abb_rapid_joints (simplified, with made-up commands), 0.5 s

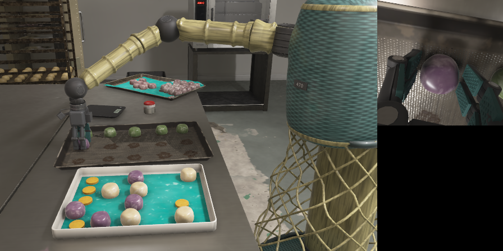R joints 97 48 54 69 107 64 -140, 866 -514 28, 0 0 -100, -43 -90 0, 65. Torso joints 689. Base. Camera 1046 842 614, -41 -83 -37, -90 44 1
MoveAbsJ [97.5,48.3,53.6,68.8,107.3,63.5,-139.6], v10, fine, tool0;
g_MoveTo 64.8;
Set_torso [688.8];
Set_base [0.0,0.0,0.0];

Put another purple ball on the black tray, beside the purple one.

MoveAbsJ [103.0,49.4,53.3,73.5,106.6,67.6,-135.4], v150, fine, tool0;
Set_base [0.1,0.0,0.0];
